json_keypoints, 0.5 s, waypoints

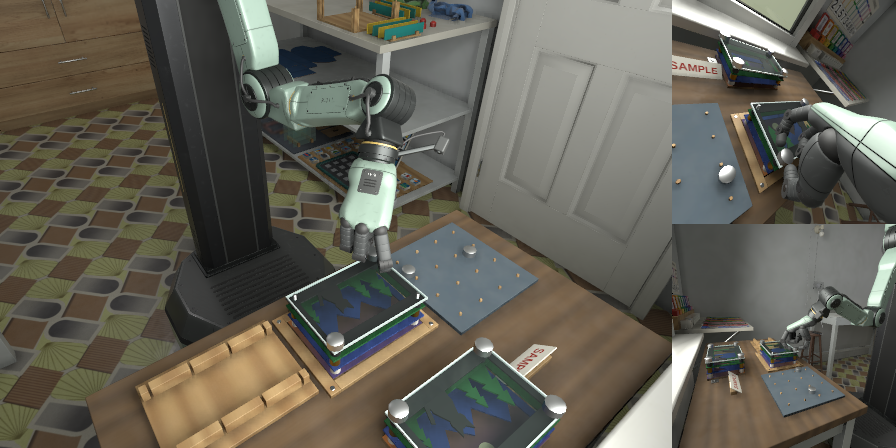R 625 -10 791, 0 0 -100, 61 -79 0, 7, tips 8 37 128, 38 74 131, 8 54 84, -13 51 75. Base. Camera 1057 -388 1304, -65 45 -61, 57 82 1
{"arm": {"points": [624.9, -10.1, 910.7, 616.4, 0.3, 790.7, 633.2, -21.3, 790.8], "thumb": [7.5, 37.2, 128.5], "index": [38.2, 73.5, 130.7], "middle": [8.1, 53.8, 84.5], "ring": [-13.4, 50.9, 75.3]}, "base": [0.0, 0.0, 0.000]}

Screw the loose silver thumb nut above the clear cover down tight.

{"arm": {"points": [624.9, -11.1, 910.8, 618.6, -3.6, 790.7, 630.8, -19.4, 790.8], "thumb": [14.9, 44.7, 127.3], "index": [32.4, 65.8, 128.2], "middle": [8.2, 53.8, 83.7], "ring": [-13.4, 50.9, 74.5]}}
